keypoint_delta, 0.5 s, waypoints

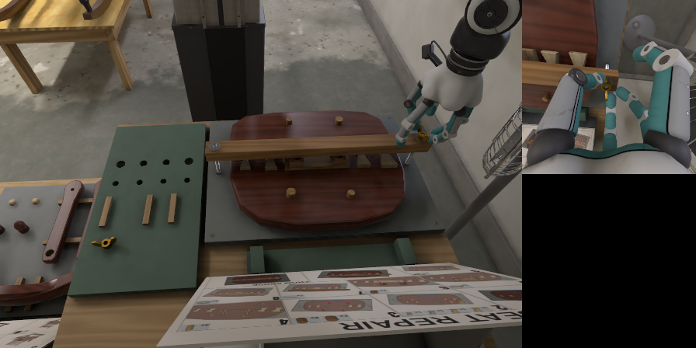R 342 469 480, -1 100 0, 72 1 -69, 25, tips 0 -22 147, 62 -20 147, 12 16 146, -8 18 146, -62 -20 147. Base. Camera 1435, 0 79 61, 100 -1 0

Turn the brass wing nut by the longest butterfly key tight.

R501500498513501505488500496t500502499i501500500m500500500r496498500l500500500 B500500500
